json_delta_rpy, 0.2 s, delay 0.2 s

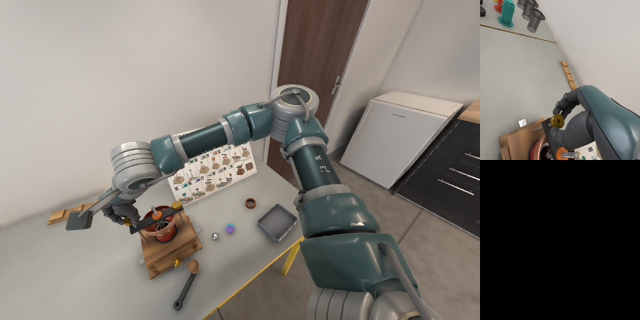R 483 58 207, 0 0 -100, 77 64 0, 19, tips 14 30 124, 24 64 125, 6 64 125, -10 43 56, -22 42 51. Base. Camera 125 -51 587, 66 -44 -61, -56 -83 0

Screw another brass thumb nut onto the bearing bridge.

{"arm": {"position": {"x": 0.2, "y": 0.0, "z": -5.8}, "rotation": {"roll": -0.2, "pitch": -0.4, "yaw": -4.5}, "grip": 0.04, "thumb": {"thumb_x": 1.3, "thumb_y": -0.5, "thumb_z": 1.0}}}
